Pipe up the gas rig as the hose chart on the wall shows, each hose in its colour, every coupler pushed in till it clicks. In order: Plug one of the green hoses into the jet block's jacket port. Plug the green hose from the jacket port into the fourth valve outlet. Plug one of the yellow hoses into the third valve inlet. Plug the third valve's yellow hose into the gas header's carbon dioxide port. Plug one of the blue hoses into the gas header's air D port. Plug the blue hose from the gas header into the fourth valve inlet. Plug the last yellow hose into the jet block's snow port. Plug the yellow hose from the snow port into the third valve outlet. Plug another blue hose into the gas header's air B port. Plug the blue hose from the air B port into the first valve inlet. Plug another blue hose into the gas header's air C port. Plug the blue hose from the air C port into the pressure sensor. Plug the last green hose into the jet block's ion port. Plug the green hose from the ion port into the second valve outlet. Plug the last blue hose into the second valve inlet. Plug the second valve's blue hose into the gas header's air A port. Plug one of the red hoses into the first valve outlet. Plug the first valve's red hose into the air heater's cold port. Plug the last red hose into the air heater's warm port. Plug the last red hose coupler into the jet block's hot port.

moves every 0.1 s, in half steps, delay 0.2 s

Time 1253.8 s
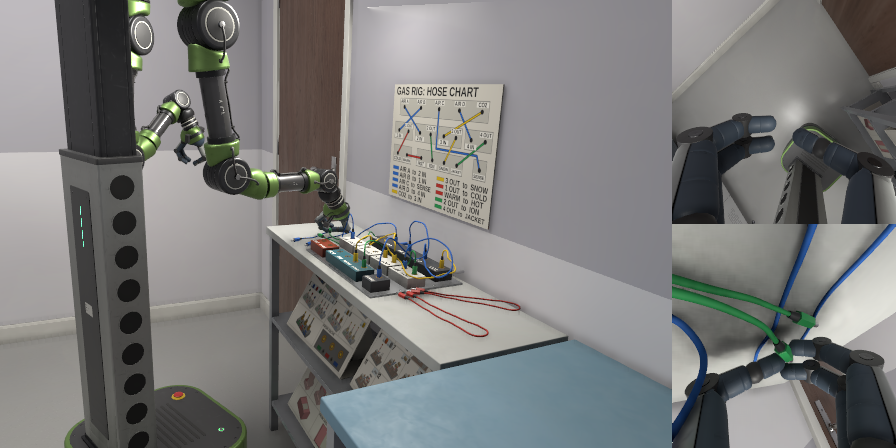C514 R497617691485578561408467519000t500492626i512513632m488503627e425557603 L363570743483594531594524477016t500517630i512484631m488484630e332556658

hold
R497498501
hold
hold
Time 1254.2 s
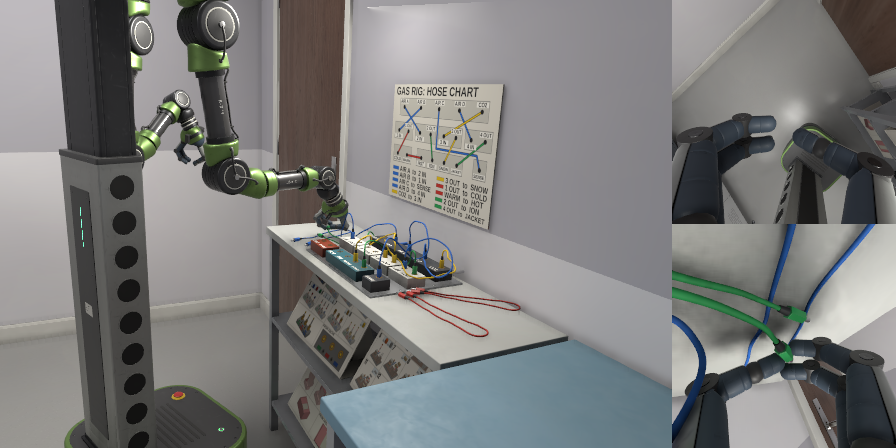C514 R495615692485578561408467519000t500492626i512513632m488503627e424557603 L363570743483594530594524477016t500517630i512484631m488484630e332556658

hold
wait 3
R500498500 B500500499
R499498506 B499501497
R500498513500498500500 B497503493
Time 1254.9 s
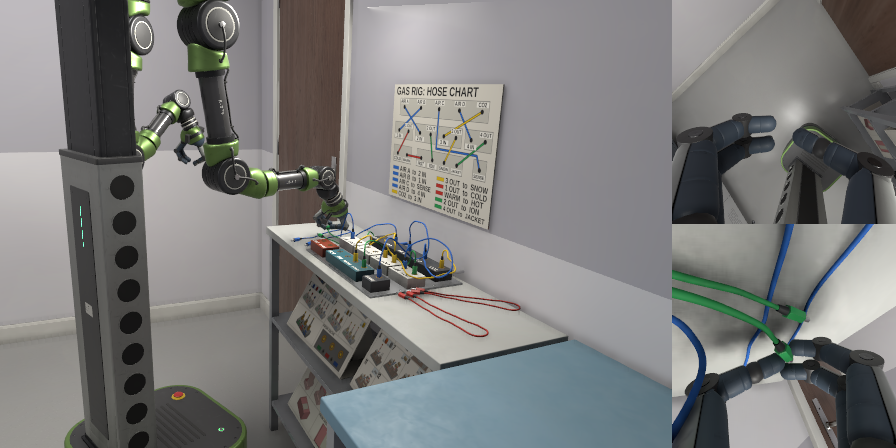C514 R495615692485578561408467519000t500492626i512513632m488503627e424557603 L363570743483594530594524477016t500517630i512484631m488484630e332556658

R500500522500496500500 B495504490
R499498529500494500500 B494505487
R500498536500492500500 B493506484
R501498541500490500500 B492507481
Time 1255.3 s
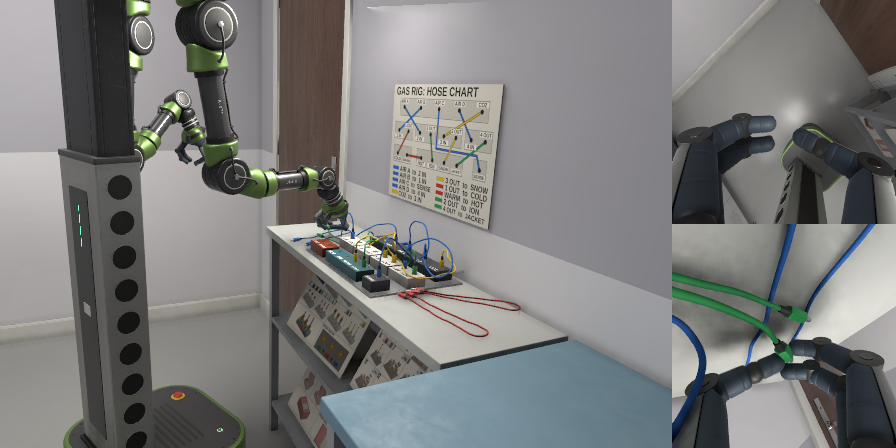C514 R496615692485578561408467520000t500492626i512513632m488503627e424557603 L364570743484594531594524476016t500517630i512484631m488484630e332556659

R502498548500490500500 B491508480
R503498551500490500500 B490508478
R504498554500488500500 B490509477
R503498555501488498500 B490509477
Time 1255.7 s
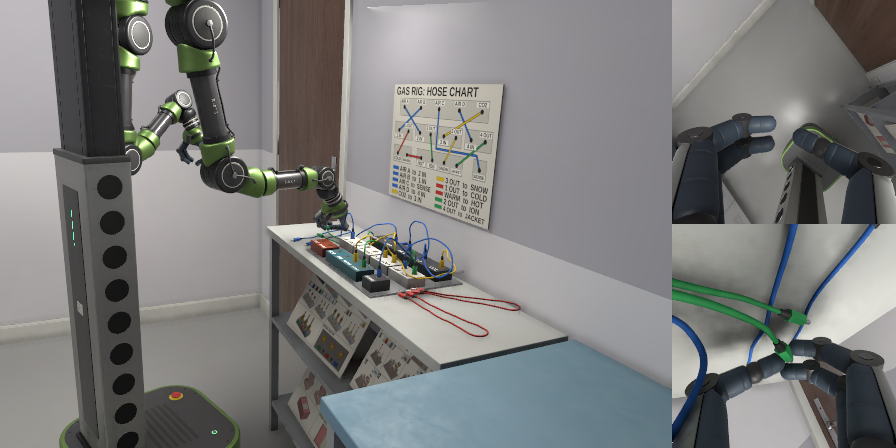C514 R495615691485578561408467520000t500492626i512513632m488503627e423556604 L366570742486594532593524471016t500517630i512484631m488484630e329556660

R502498557500488500500 B490509477
R501498555500490500500 B490508477
R502496553500490500500 B491508478
R502498548500490500500 B491508480
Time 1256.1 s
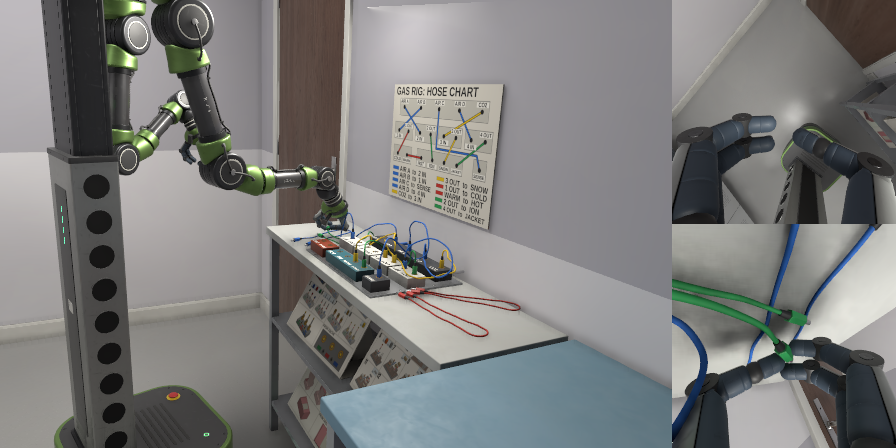C514 R495615690485578561408467520000t500492626i512513632m488503627e422553605 L369570741488594533590524464016t500517630i512484631m488484630e326556662

R502498544500490500500 B492507482
R502498539501492498500 B493506485
R502498530501494498500 B495505488
R502500523500496500500 B496504491
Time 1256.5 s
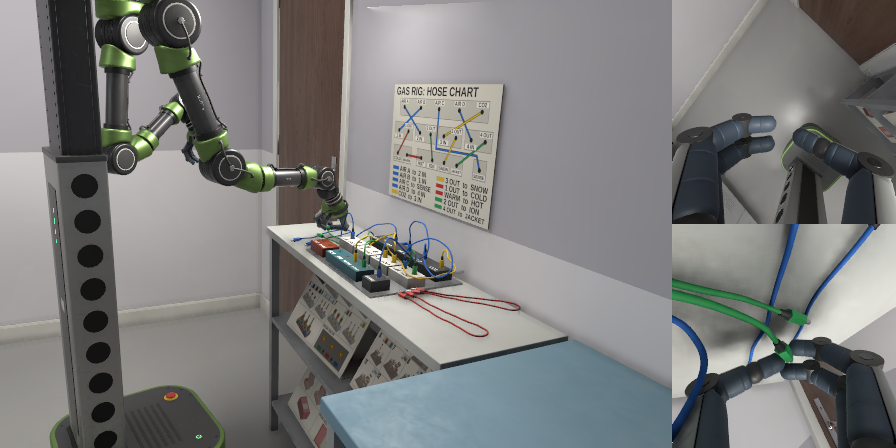C514 R495615690485578561408467520000t500492626i512513632m488503627e421551607 L371570740490594533588524459016t500517630i512484631m488484630e324556663

R502498514 B498502494
R501498507502498501500
hold
hold
